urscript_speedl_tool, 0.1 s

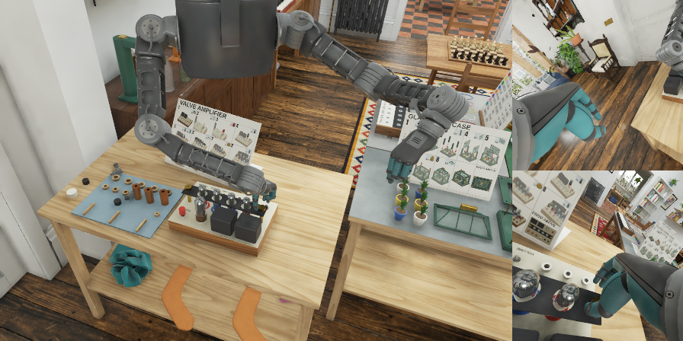R 50 982 1008, -1 100 0, 57 0 82, 42, tips 19 18 124, 24 74 125, 6 74 125, -10 40 66. L 386 647 773, -5 100 -3, 77 5 64, 4, tips 15 -33 124, 16 -61 125, 7 -43 74, -10 -40 66. Base. Camera 1936, 2 63 77, 100 -3 0

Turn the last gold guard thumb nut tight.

speedl(in_tool([0.009, 0.024, 0.002, 0.00, 0.00, 0.00]), a=5) # right
rq_move(160) # right
set_thumb([0.000, 0.000, 0.000]) # right
set_index([0.000, 0.000, 0.000]) # right
set_middle([0.000, 0.000, 0.000]) # right
set_ring([0.000, 0.000, 0.000]) # right
speedl(in_tool([0.000, 0.000, 0.000, 0.00, 0.00, 0.00]), a=5) # left
rq_move(242) # left
set_thumb([0.000, 0.000, 0.000]) # left
set_index([0.000, 0.000, 0.000]) # left
set_middle([0.000, 0.000, 0.000]) # left
set_ring([0.000, 0.000, 0.000]) # left
set_base([0.000, 0.000, 0.00])
